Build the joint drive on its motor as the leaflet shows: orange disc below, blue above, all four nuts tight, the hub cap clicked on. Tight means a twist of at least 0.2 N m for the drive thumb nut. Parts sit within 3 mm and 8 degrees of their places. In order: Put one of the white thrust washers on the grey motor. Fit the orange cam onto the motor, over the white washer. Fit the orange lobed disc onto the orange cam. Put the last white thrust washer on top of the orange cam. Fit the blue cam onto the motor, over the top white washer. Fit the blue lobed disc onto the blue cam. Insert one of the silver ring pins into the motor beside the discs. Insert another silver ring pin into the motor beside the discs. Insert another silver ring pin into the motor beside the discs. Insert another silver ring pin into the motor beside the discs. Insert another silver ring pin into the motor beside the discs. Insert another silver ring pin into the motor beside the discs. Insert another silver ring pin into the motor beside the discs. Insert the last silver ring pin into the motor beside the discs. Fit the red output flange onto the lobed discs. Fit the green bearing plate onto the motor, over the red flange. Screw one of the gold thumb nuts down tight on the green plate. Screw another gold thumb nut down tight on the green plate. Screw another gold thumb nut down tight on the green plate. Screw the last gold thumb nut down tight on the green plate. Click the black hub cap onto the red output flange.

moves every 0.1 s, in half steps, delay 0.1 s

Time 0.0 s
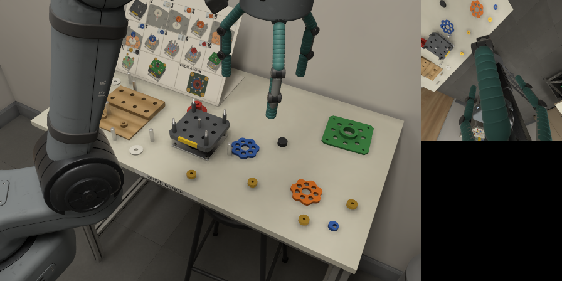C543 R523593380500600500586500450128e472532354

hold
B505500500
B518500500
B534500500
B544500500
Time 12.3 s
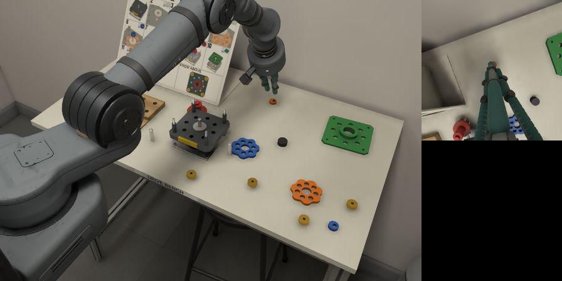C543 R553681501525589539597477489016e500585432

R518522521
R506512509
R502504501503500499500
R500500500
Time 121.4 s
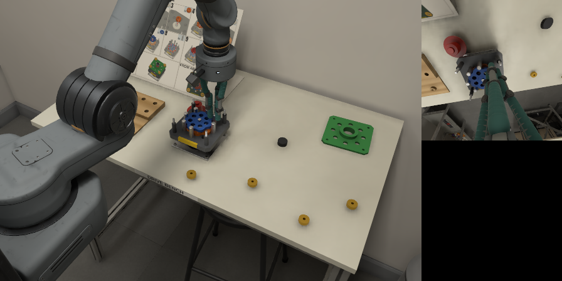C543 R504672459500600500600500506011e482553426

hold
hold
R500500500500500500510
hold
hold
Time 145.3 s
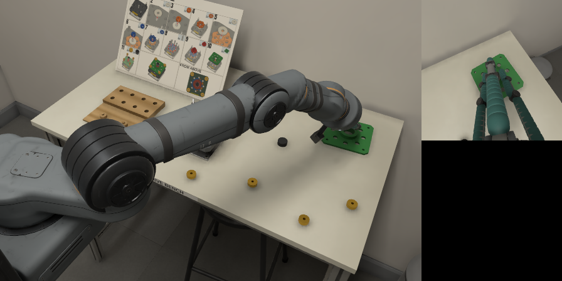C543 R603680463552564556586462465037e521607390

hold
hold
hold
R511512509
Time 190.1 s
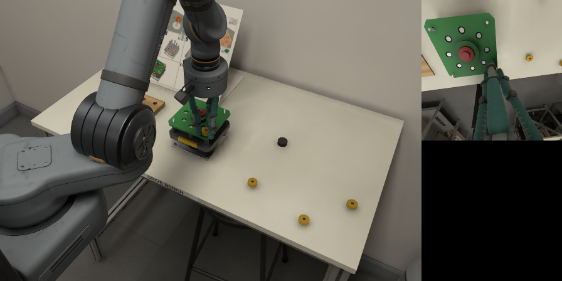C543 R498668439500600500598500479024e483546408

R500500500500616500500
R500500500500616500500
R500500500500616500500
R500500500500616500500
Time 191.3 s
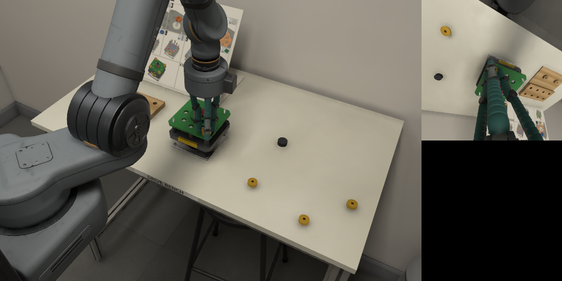C543 R498668439500600500409500459024e482544412

R500500500500618500500
R500500500500610500500
R500500500500570500500
R500500500500528500500
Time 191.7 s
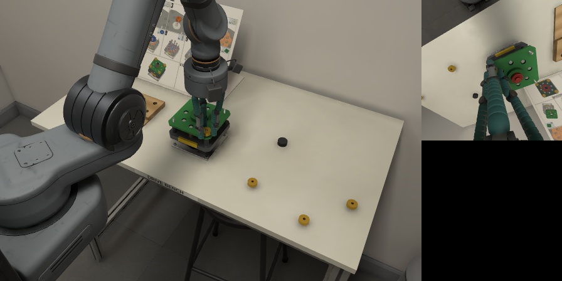C543 R498668439500600500407500536024e481544413

hold
hold
hold
hold
hold
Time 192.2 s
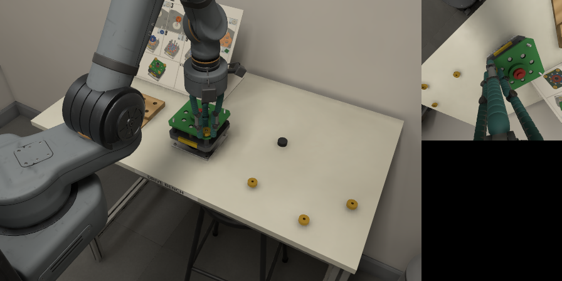C543 R498668439500600500409500541024e481544413

hold
hold
R500502500500502500510
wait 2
R500500500500502500500
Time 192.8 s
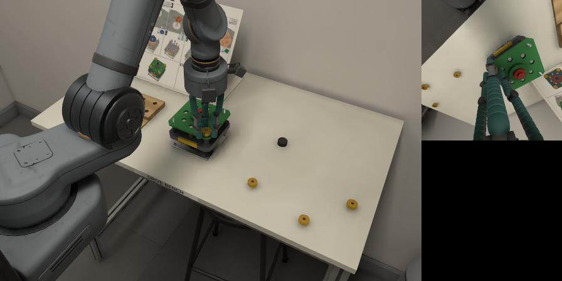C543 R498669439500600500409500541034e481544413

R503488499500500500500
R504466498500494500500
R510454492500474500504
R522456480500442500500
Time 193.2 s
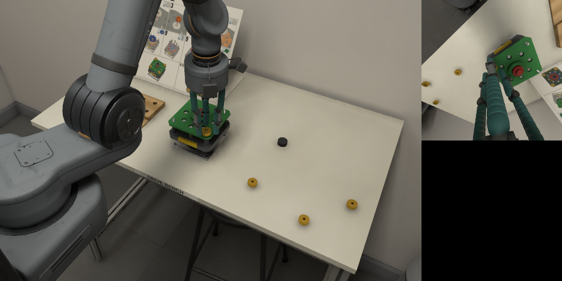C543 R499662438500600500406500534035e479541409

R533474473500416500500
R540494471500404500500
R540512471499398502500e538512474
R540522471499396502500
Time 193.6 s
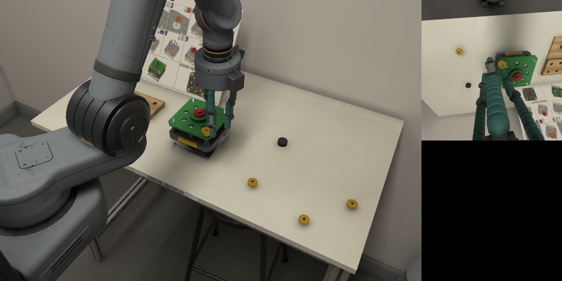C543 R508661431500600500410499457038e484541402

R541526469500398500500
R540526471501398498500
R540528471501398498500
R541528469500398500500
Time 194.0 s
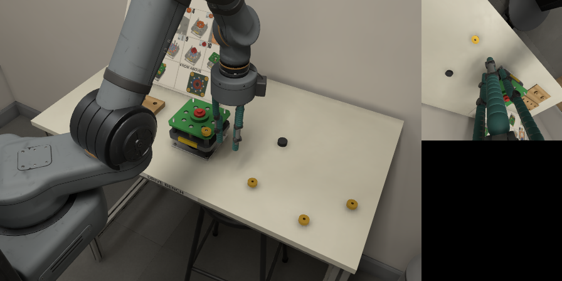C543 R516667424500600500465500406038e492545399

R541530469500398500500
R540534471500398500500
R537538471500402500500
R535544475500410500500
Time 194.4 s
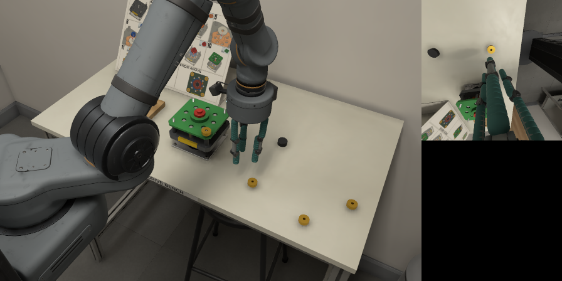C543 R525675417500600499538500407038e500550396

R527544479501430498500
R517542487501458498500
R509530494500480500500
R504512498500492500500
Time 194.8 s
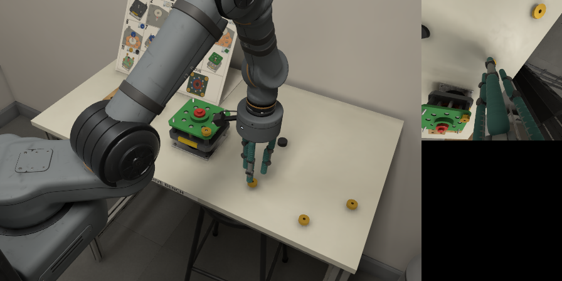C543 R528682415500600499562500422038e506557396

hold
hold
hold
R497518501
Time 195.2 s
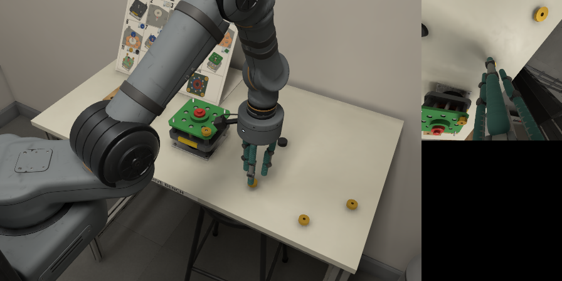C543 R528683415500600500563500422038e506557396

R497536498
R498540499
R500532500
R500518500
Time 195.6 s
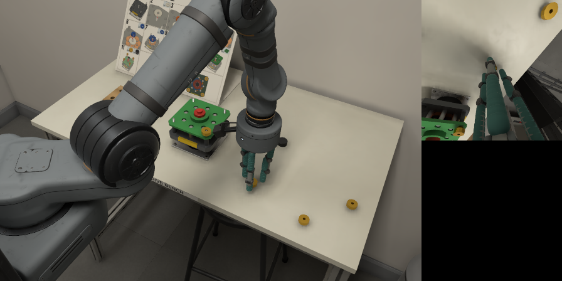C543 R527691415500600499563500422038e509562399

hold
R500500500
hold
R500500500500500500480
hold
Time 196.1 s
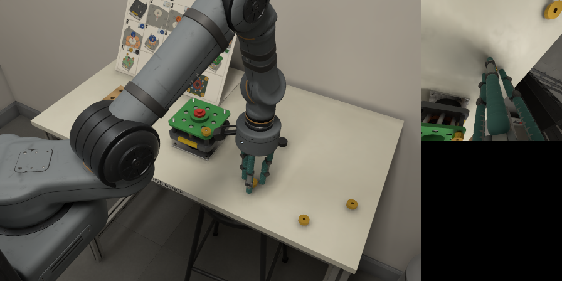C543 R527691415500600500563500422038e509563399

hold
hold
hold
hold
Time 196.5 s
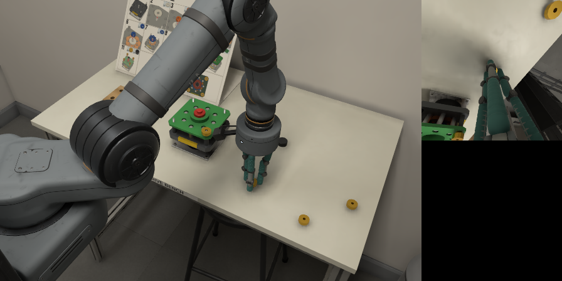C543 R527691415500600500563500422024e509563399

hold
hold
R500496500
R498476503500496500500
R494450510500486500500
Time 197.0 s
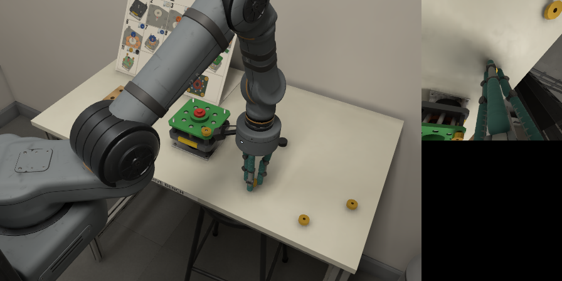C543 R527690415500600500563500422024e508561398

R479428529500458500500
R464418550500430500500
R452426569499408502500
R446438579499396502500
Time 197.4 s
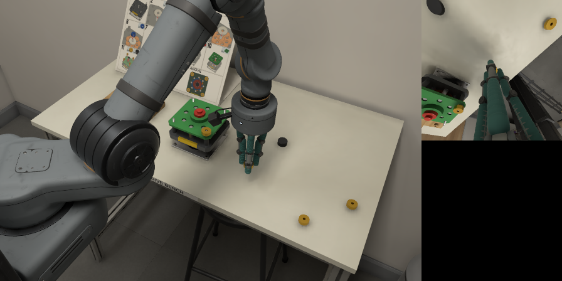C543 R521672425500600500592500460024e498551399

R445450581500392500500
R445456581500390500500
R445460581500390500500e460500529
R445462581500390500500
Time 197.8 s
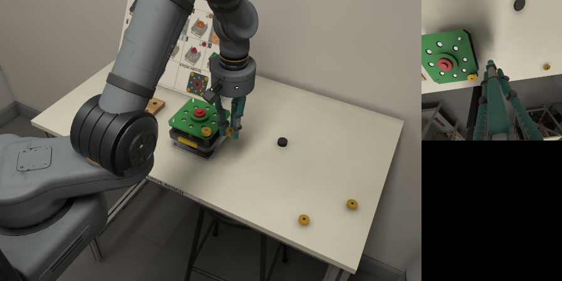C543 R509662443500600500592500540024e487548405

R447464578500390500500
R446466579500390500500
R445474581500390500500
R446486579502392501500
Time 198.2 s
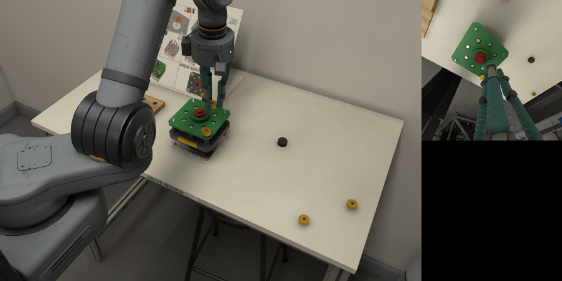C543 R498655460500600500532500595024e479549414

R453510572502400501500
R459534562502414501500
R475546541503446499500
R488542519503478499500
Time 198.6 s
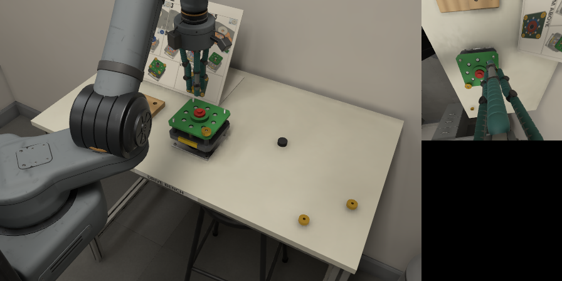C543 R489659472499600499475501597024e475555425

R496524502503494499500
hold
R501500498500500500500
hold
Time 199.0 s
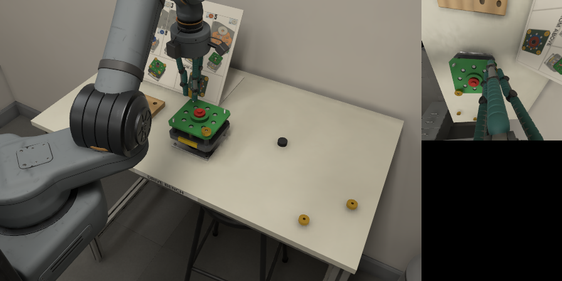C543 R489664473500600501469499595024e475557426

hold
R503502499
R504504500
R502506501
